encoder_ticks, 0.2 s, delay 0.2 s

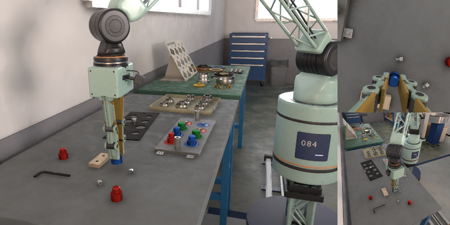R joints 41 47 84 0 49 44, 702 -589 867, 0 -1 -100, 100 9 0, 22. Torso joints 37. Base. Camera 1432 -188 1218, -91 -30 -29, -31 95 -1
2517,2580,3002,2047,2605,2545,22,37,0,0,2048

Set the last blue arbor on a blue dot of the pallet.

2547,2492,3155,2048,2545,2515,0,37,0,0,2048
